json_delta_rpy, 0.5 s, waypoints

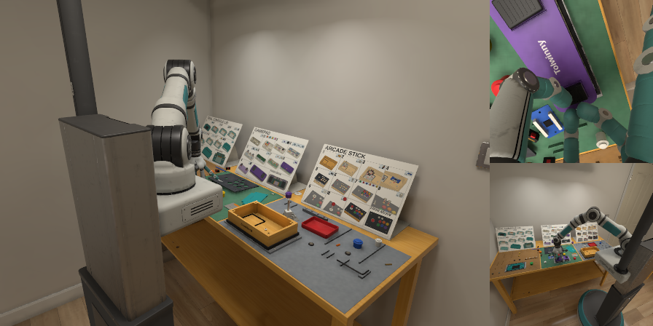R 476 444 904, 0 0 -100, -5 100 0, 11, tips 0 -13 131, 109 -35 133, 8 12 131, -8 11 131, -110 -36 132. Base. Camera -334 -662 1465, 69 66 -31, 69 -72 1

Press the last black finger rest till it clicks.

{"arm": {"position": {"x": -0.6, "y": 0.1, "z": -12.9}, "rotation": {"roll": 0.0, "pitch": 0.2, "yaw": 1.5}, "grip": 0.00, "thumb": {"thumb_x": 0.0, "thumb_y": 9.7, "thumb_z": -5.2}, "index": {"index_x": 1.9, "index_y": -1.4, "index_z": -1.9}, "middle": {"middle_x": -5.0, "middle_y": -7.7, "middle_z": -3.8}, "ring": {"ring_x": 6.0, "ring_y": -7.6, "ring_z": -3.9}, "little": {"little_x": -1.0, "little_y": -0.2, "little_z": -1.4}}, "base": {"forward": -0.1, "left": 0.0, "turn_left": 0.0}}
